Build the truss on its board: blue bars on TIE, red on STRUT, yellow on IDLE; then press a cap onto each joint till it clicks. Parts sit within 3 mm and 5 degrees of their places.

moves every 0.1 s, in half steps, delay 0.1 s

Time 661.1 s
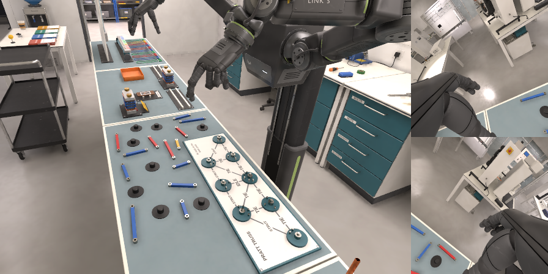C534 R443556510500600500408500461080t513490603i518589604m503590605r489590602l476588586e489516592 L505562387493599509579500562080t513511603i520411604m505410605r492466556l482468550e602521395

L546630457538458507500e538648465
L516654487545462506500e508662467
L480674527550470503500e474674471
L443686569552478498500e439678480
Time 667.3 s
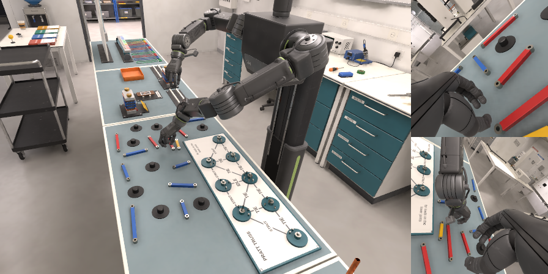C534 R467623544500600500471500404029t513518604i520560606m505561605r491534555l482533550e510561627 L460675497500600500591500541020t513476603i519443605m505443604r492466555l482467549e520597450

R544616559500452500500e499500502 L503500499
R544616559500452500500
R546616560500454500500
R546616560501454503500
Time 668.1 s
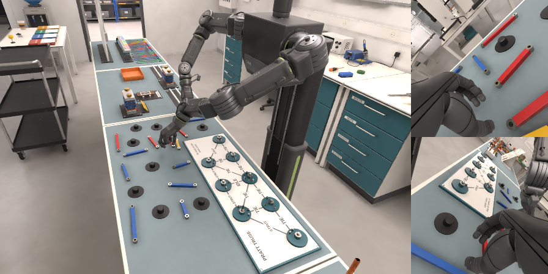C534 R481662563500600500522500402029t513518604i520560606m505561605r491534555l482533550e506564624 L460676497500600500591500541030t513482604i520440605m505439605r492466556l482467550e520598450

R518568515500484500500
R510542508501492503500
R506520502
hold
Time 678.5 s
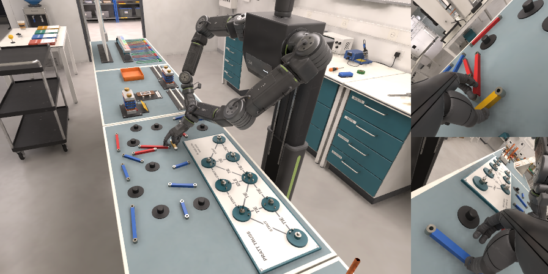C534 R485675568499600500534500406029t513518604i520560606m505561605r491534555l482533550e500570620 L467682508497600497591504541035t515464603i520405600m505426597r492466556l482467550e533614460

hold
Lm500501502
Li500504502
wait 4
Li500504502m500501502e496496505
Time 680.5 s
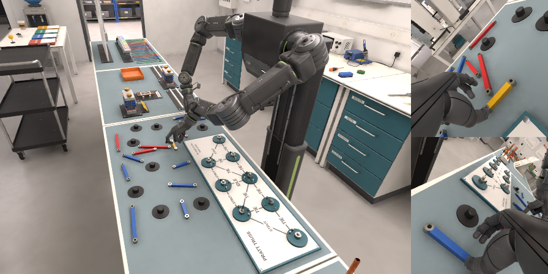C534 R484675567500600500534500406029t513518604i520560606m505561605r491534555l482533550e500570620 L472675502501600499596499527036t514463603i520403600m505425597r492466556l482467550e526603441

L569496434503546499500e533468397
L568498436503546499500e535462404
R503500499 L568498437502546501500e537460411
L568500437502546501500e541460417
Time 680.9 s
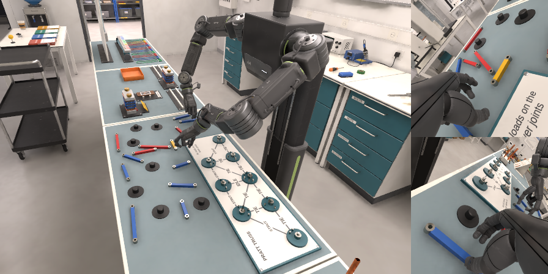C534 R484675567500600500534500406029t513518604i520560606m505561605r491534555l482533550e500570620 L484673491500600500600500500037t514464604i520403600m505425597r492466556l482467550e532599423

L567500439503546499500
L565498439503546499500
L563498438503546499500
L563500440502546501500
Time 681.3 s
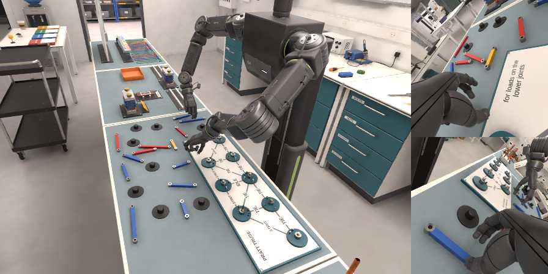C534 R484675567500600500534500406029t513518604i520560606m505561605r491534555l482533550e500570620 L495673481500600501596500473037t514464604i520403600m505425597r492466556l482467550e540592409

L563500440502546501500e541452447
L564498441502544501500e539450452
L565498439503544499500
L565498439503544499500
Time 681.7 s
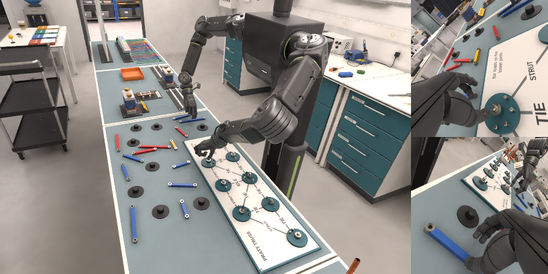C534 R484675567500600500534500406029t513518604i520560606m505561605r491534555l482533550e500570620 L506673469500600502583501444037t514464604i520403600m505425597r492466556l482467550e548584399

L566500437503546499500
L568500436503546499500
L562498442503540499500
L549498452501530498500
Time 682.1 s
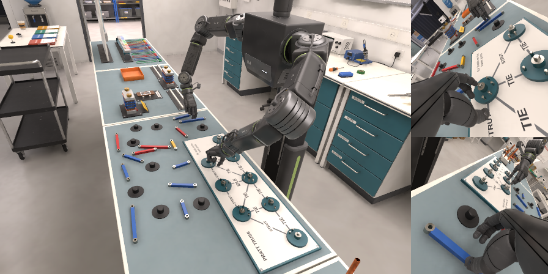C534 R484675567500600500534500406029t513518604i520560606m505561605r491534555l482533550e500570620 L516673460500600503568502426037t514464604i520403600m505425597r492466556l482467550e555576392

L536500464500522500500
L530500471500518500500
L529500472502518501500
L536502466502522501500e525490490
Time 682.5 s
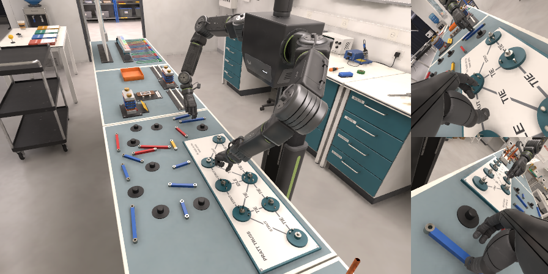C534 R484675567500600500534500406029t513518604i520560606m505561605r491534555l482533550e500570620 L524672452501600504553503415037t514464604i520403600m505425597r492466556l482467550e559571390

L546504457501526498500e546496485
L548512456499524497500e550506486
L539518463498518499500e544514491
L525518479500510500500e522516497
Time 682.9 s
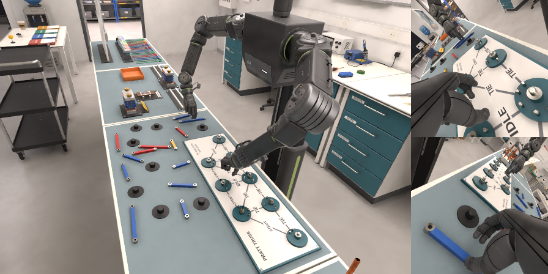C534 R484675567500600500534500406029t513518604i520560606m505561605r491534555l482533550e500570620 L532673445502600505540504408037t514464604i520403600m505425597r492466556l482467550e565570388

hold
hold
hold
hold
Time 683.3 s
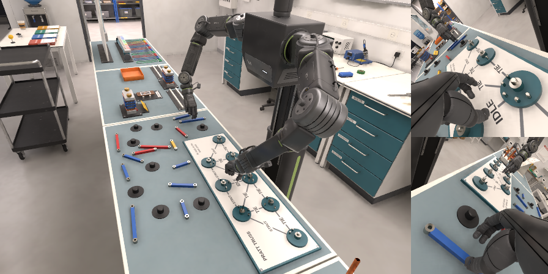C534 R485675567500600500534500406029t513518604i520560606m505561605r491534555l482533550e500570620 L535675442502600505536504407037t514464604i520403600m505425597r492466556l482467550e568572387

L503496499t500502501i500503501m500501502
R503498503 L502482494t498518501i500521506m500507509
R504496508 L503466486i500526505m500513508
R504496508 L509458458497500501500i500523503e548464486
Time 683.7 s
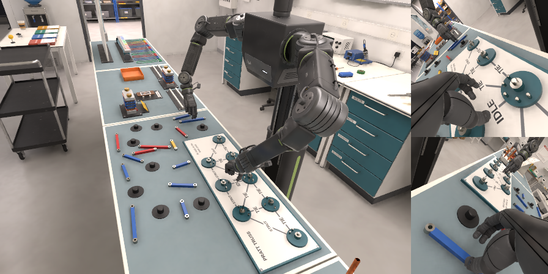C534 R485675567500600500534500406029t513518604i520560606m505561605r491534555l482533550e500570620 L534674442502600505536504407038t513472605i520414604m505428602r492466556l482467550e569571387

L515460431495500502500i500514500m500506501e583470483
L520468416492500504500i500512500m500504500e600486488
L520478416t501494499i499502501r500500499e591498495
L516488433496498501500t501500500i500501500m500502500r500500499e566500499
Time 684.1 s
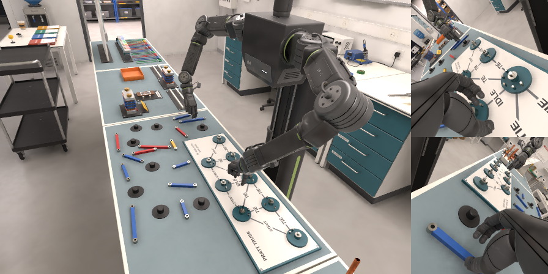C534 R485675568500600500534500406029t513518604i520560606m505561605r491534555l482533550e501570620 L536667431500600502536502407032t512482605i520435605m505438605r492466556l482467550e580566385

L512492451t500501500i500503500r500501500e544502501
L505496474498500499500t500493498i500507499m500504499r500500499
Lt500502500i500502500m500500501r500500501
Li500502500m500499500
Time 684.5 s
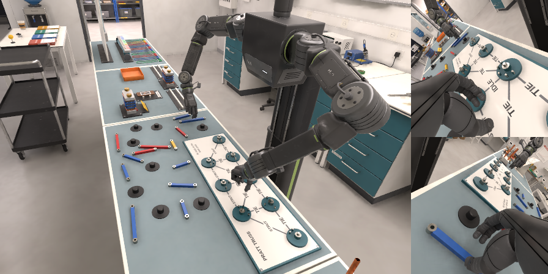C534 R485675568500600500534500406029t513518604i520560606m505561605r491534555l482533550e501570620 L538666423500600501536500407025t513478604i520439605m505441605r492466555l482467550e590566385

hold
Li500501500m500499500
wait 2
R501500503 L500500500
hold
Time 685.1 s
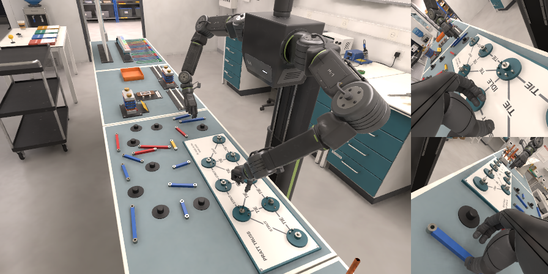C534 R485675568500600500534500406029t513518604i520560606m505561605r491534555l482533550e501570620 L538666422500600500536500407030t513482604i520440605m505439605r492466556l482467550e590566385

hold
hold
R502518501 L502500501
R500534500
R500542500
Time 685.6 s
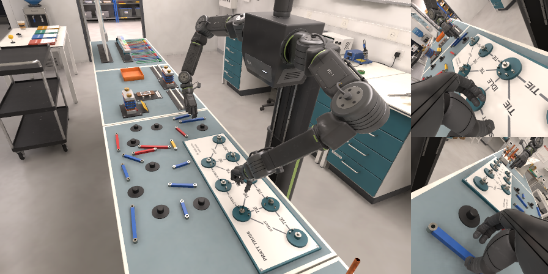C534 R485676569500600500534500406029t513518604i520560606m505561605r491534555l482533550e500570620 L538666422500600500536500407030t513482604i520440605m505439605r492466556l482467550e589567385

R500536500
R502524501
R502510501
hold
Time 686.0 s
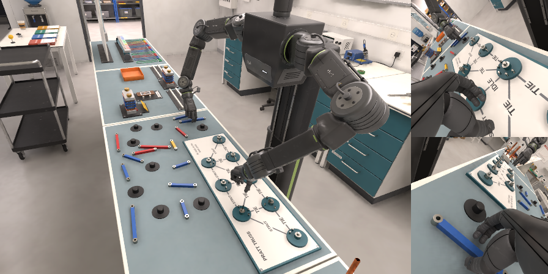C534 R484682568500600500534500406029t513518604i520560606m505561605r491534555l482533550e498575617 L538666422500600500536500407030t513482604i520440605m505439605r492466556l482467550e589567385

hold
hold
Rt501506500i498494500m498494500
Rt501514500i499495501m498493500
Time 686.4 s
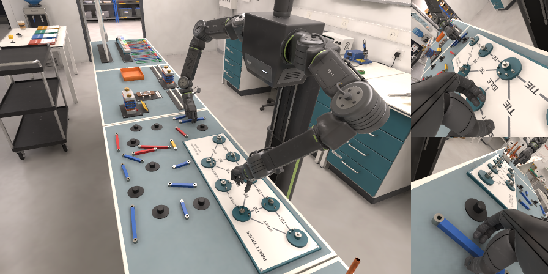C534 R484682568500600500534500406029t513518604i520560606m505561605r491534555l482533550e498575617 L538666422500600500536500407030t513482604i520440605m505439605r492466556l482467550e589567385

R502500501t501514500i499494501m498493500
Rt501513499i500493499m500492499
Rt501508499i499490498m500492498
Rt501508498i499489497m501491498
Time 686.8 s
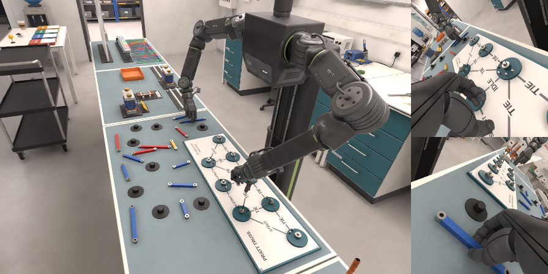C534 R484682568500600500534500406010t514531605i518554606m503553606r491534555l482533550e498575617 L538666422500600500536500407030t513482604i520440605m505439605r492466556l482467550e589567385

Rt501513496i499490497m500491497
Rt501517494i499488496
Rt500520493
Rt500522492
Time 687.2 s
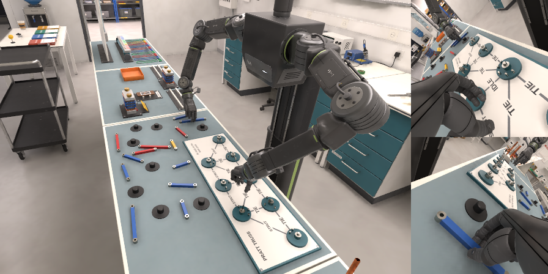C534 R484682568500600500534500406007t514530605i518550606m503550605r491534555l482533550e498575617 L538666422500600500536500407030t513482604i520440605m505439605r492466556l482467550e589567385

Rt500524491
hold
hold
R503478499
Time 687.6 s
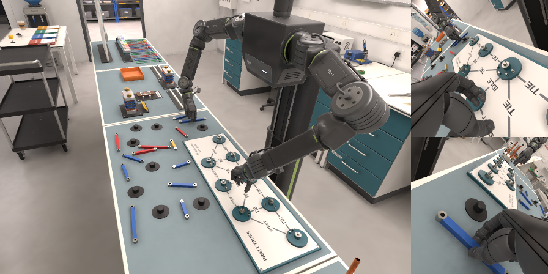C534 R484682568500600500534500406006t513532605i518551606m502551606r491534555l482533550e498575617 L538666422500600500536500407030t513482604i520440605m505439605r492466556l482467550e589567385

R504454495500502500500
R512430473500508500500
R524424445500516500500
R539442412500522500500
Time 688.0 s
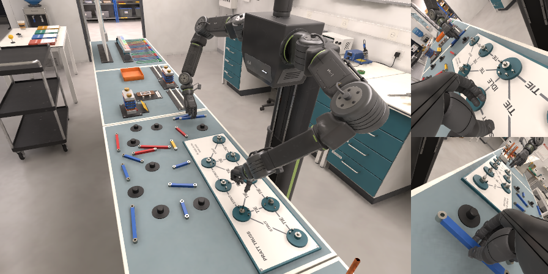C534 R485675566500600500532500405006t513532605i518551606m502551606r491534555l482533550e500571620 L538666423500600500536500407030t513482604i520440605m505439605r492466556l482467550e589567385

R548470392500524500500e485506488
R548490388500524500500e469522474
R546496391498522499500e469534469
R545496395498520499500e476548468
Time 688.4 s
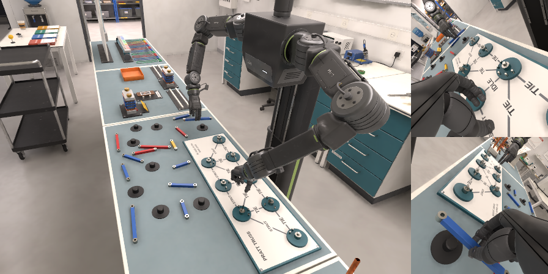C534 R492670549500600501519501402006t513532605i518551606m502551606r491534555l482533550e499570619 L538666422500600500536500407030t513482604i520440605m505439605r492466556l482467550e589567385

R551496391498522499500e489568471
R552498383498526499500
R552498376499530502500
R551498374499532502500
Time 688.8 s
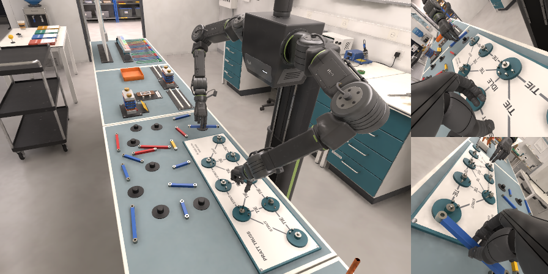C534 R501669529501600501506501400006t513532605i518551606m502551606r491534555l482533550e496580614 L538666422500600500536500407030t513482604i520440605m505439605r492466556l482467550e589567385

R551498372499534502500
R551498372499532502500
R553498372499532502500
R554500375500530500500
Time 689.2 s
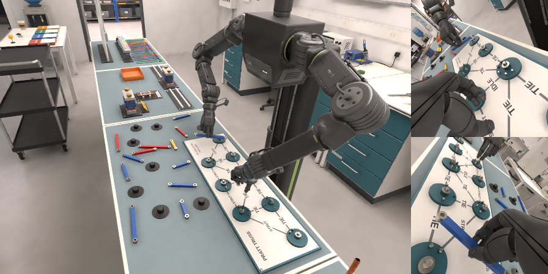C534 R510669507501600501488501401006t513532605i518551606m502551606r491534555l482533550e497600602 L538666422500600500536500407030t513482604i520440605m505439605r492466556l482467550e589567385

R554500375500530500500e531598379
R555500373500528500500e537586371
R555498373500526500500e543576366
R554500377500524500500e550564369
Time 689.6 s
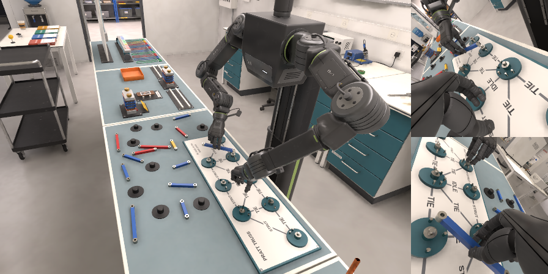C534 R519669485501600501470501404006t513532605i518551606m502551606r491534555l482533550e503618582 L538666422500600500536500407030t513482604i520440605m505439605r492466556l482467550e589567385

R549502390499520502500e550548380
R542506409499516502500
R530512436499510502500
R518518462
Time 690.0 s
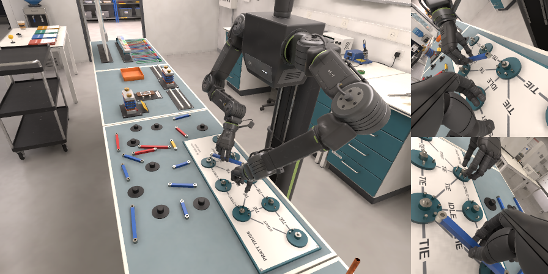C534 R527670466501600501459501409006t513532605i518551606m502551606r491534555l482533550e511627561 L538666422500600500536500407030t513482604i520440605m505439605r492466556l482467550e589567385

R508514484
R504508495498502499500
R502500501
hold
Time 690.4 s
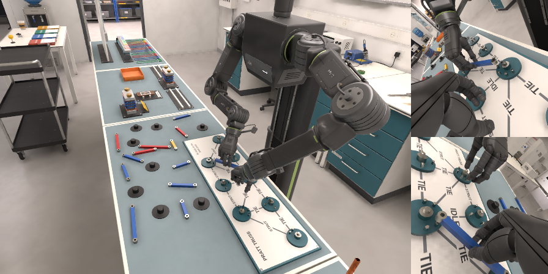C534 R528672462501600501457501409006t513532605i518551606m502551606r491534555l482533550e514629555 L538666422500600500536500407030t513482604i520440605m505439605r492466556l482467550e589567385

hold
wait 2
R501498504
hold
R501500504
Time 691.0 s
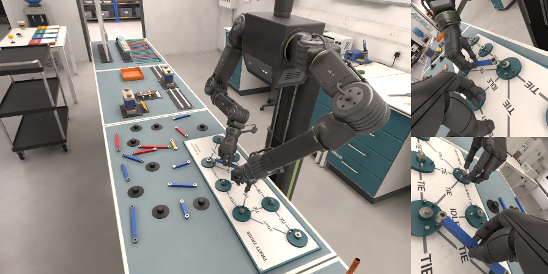C534 R528672462501600500457501410006t513532605i518551606m502551606r491534555l482533550e515629556 L538666422500600500536500407030t513482604i520440605m505439605r492466556l482467550e589567385

hold
hold
hold
R499504504499500502500
R499512504
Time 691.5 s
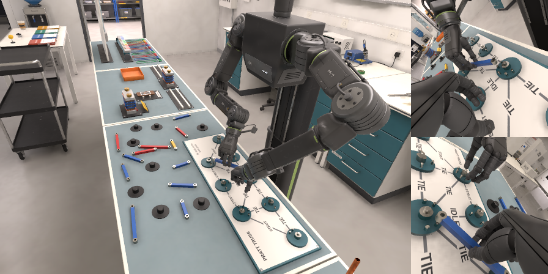C534 R528672462501600500457501410006t513532605i518551606m502551606r491534555l482533550e515629556 L538666422500600500536500407030t513482604i520440605m505439605r492466556l482467550e589567385

R501514504
R501512504499502502500
R501510503
R501512503
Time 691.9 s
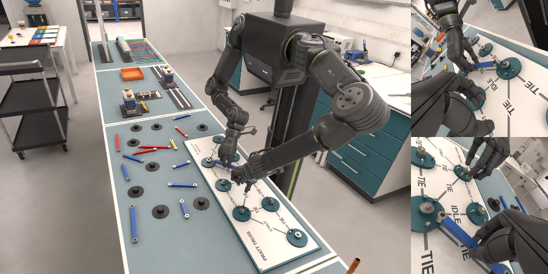C534 R528674462500600500457500410006t513532605i518551606m502551606r491534555l482533550e515629556 L538666422500600500536500407030t513482604i520440605m505439605r492466556l482467550e589567385

R501516503
R501518503
R501514503
hold
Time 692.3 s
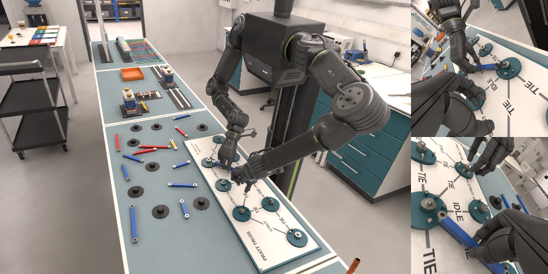C534 R528678462500600500456500410006t513532605i518551606m502551606r491534555l482533550e516629556 L538666422500600500536500407030t513482604i520440605m505439605r492466556l482467550e589567385

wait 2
Rt499503499i500494498m500496498
R501498503t500500501i500499500m500499500
Rt500499500i500501500m500501500
Rt500500499i500502500m500502500
Rt500499499i499503500m500503500
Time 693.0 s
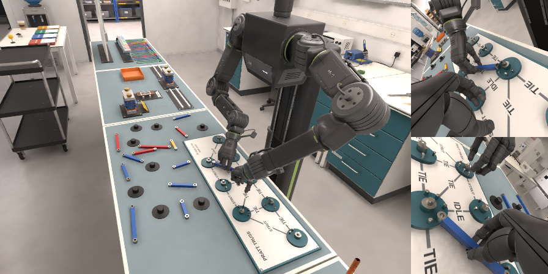C534 R528678462500600500456500410009t513530606i518552606m502551606r491534555l482533550e516629556 L538666422500600500536500407030t513482604i520440605m505439605r492466556l482467550e589567385

R501494503t500498499i499503500m500503500
R501482503t500490499i500507499m501508500
R499466502t500488499i501509499m502510499
R499452502i502506499m502507499e485492494
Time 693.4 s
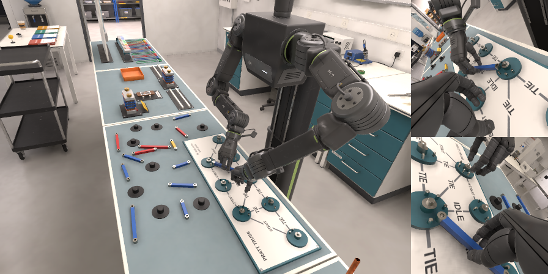C534 R528677463500600500456500410016t513527605i517556606m502556606r491534555l482533550e516629556 L538666422500600500536500407030t513482604i520440605m505439605r492466556l482467550e589567385

R499444502t500495500i502502500m502502500
R501450503m501499500
R501460503m501498500
hold
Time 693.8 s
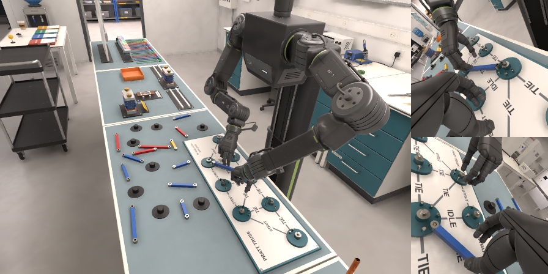C534 R528669462500600500456500410031t513517605i520561606m505562605r491534555l482533550e514628556 L538666422500600500536500407030t513482604i520440605m505439605r492466556l482467550e589566385

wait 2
R501498503
hold
B500500499
B499498492
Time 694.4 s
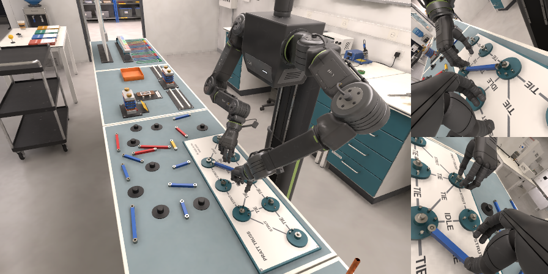C534 R528666462500600500456500410031t513517605i520561606m505561605r491534555l482533550e514628555 L538666422500600500536500407030t513482604i520440605m505439605r492466556l482467550e589566385

B498495479
B497491463
B495487449
B494484438
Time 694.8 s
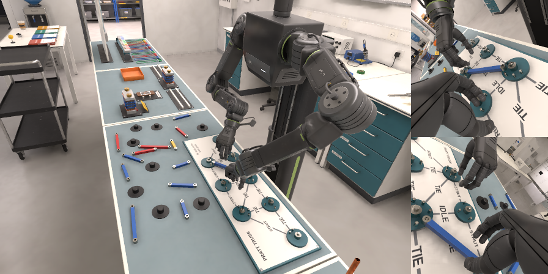C534 R525666467500600500452500413031t513517605i520561606m505561605r491534555l482533550e516628561 L533667426500600501531501405030t513482604i520440605m505439605r492466556l482467550e582566386

B493482430
B493481425
B492481424
B492482427
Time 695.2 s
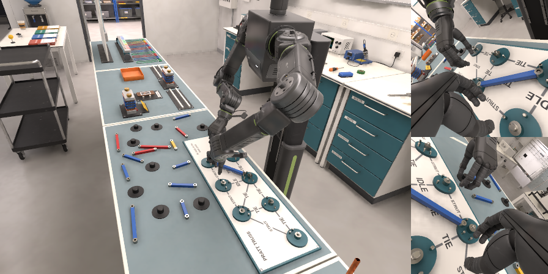C534 R516666490500600500433500425031t513517605i520561606m505561605r491534555l482533550e526628581 L514666448500600500509500400030t513482604i520440605m505439605r492466556l482467550e557566396

B493484434
B495486444
B496489457
B497493471
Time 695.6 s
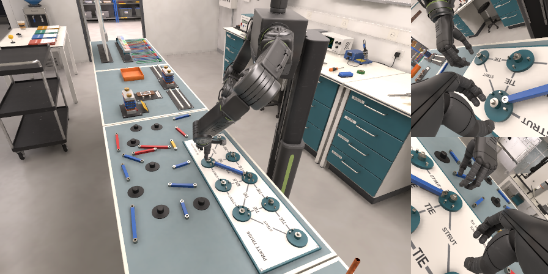C534 R512666509500600500421500438031t513517605i520561606m505561605r491534555l482533550e539628597 L504666468500600500491500400030t513482604i520440605m505439605r492466556l482467550e535566410

B499497486
hold
hold
hold
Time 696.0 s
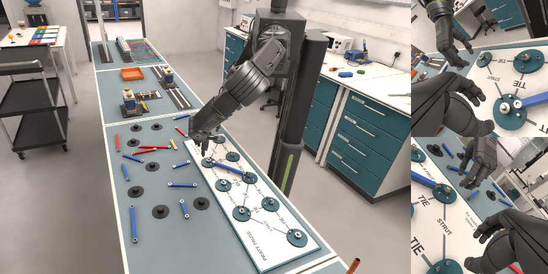C534 R512666513500600500419500442031t513517605i520561606m505561605r491534555l482533550e543628601 L502666472500600500487500401030t513482604i520440605m505439605r492466556l482467550e529566415

hold
hold
hold
hold
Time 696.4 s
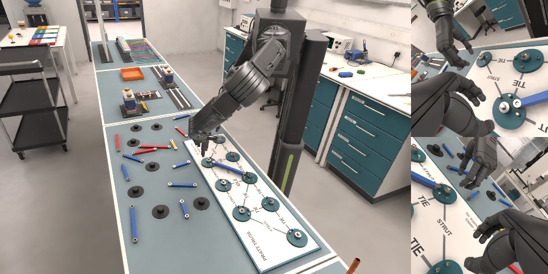C534 R512666512500600500419500441031t513517605i520561606m505561605r491534555l482533550e543628601 L502666472500600500488500401030t513482604i520440605m505439605r492466556l482467550e529566415

hold
R499492520 L492500517500498500500
R496484543 L479500539500494500500e476512514
R489474576 L461502568500490500500e457524526
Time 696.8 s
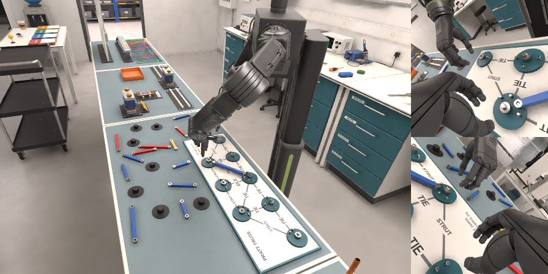C534 R512665514500600500419500441031t513517605i520561606m505561605r491534555l482533550e543628602 L501667473500600500488500401030t513482604i520440605m505439605r492466556l482467550e528567415

R484466601 L448502590500484500500e449534536
R482460616 L440504606500482500500e430530550
R481456622 L437504612500478502500
R481456624500502500500 L435504612500478502500
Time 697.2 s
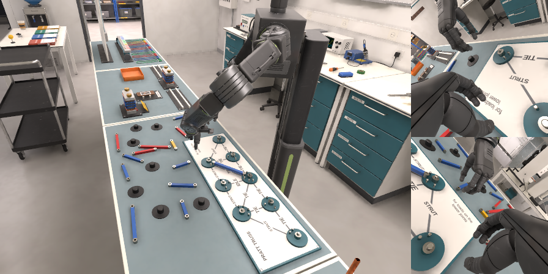C534 R509660528500600500419500441031t513517605i520561606m505561605r491534555l482533550e544624616 L493667486501600500496500400030t513482604i520440605m505439605r492466556l482467550e519571421

R481456624 L433504613500476502500e411504584
R484456626 L433504613500476502500e421510586
R483456624 L438504614500476502500e434518586
R483456622 L448502617500476502500e449532582
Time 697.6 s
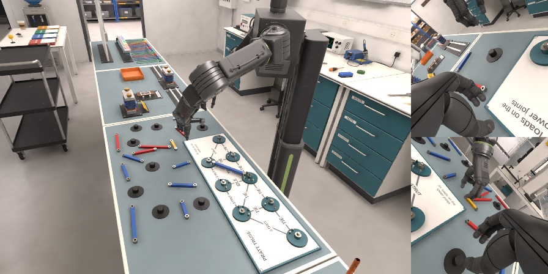C534 R506653549500600500418500442031t513517605i520561606m505561605r491534555l482533550e547613636 L481669505501600500509500400030t513482604i520440605m505439605r492466556l482467550e504573435

R483456620 L461500621500476502500e483572561
R483460609 L476500617500478502500e529628536
R486464599 L485500603500478502500e565664529
R487466593 L489500591500478502500e583670545
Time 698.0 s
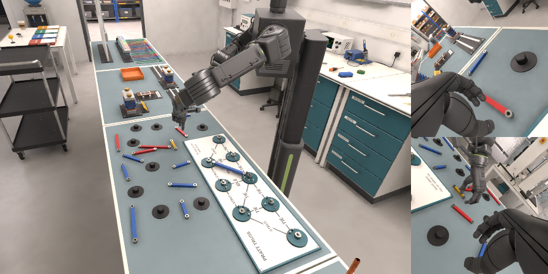C534 R502645572500600500418500442031t513517605i520561606m505561605r491534555l482533550e553596653 L473669529501600500523500403030t513482604i520440605m505439605r492466556l482467550e500583446

R486462599500502500500 L491500594501476504500e586662579
R484460611 L493500608501474504500e585648613
R481458620 L495502620498474502500e579626640
R481458620 L496502624498474500500e569596656
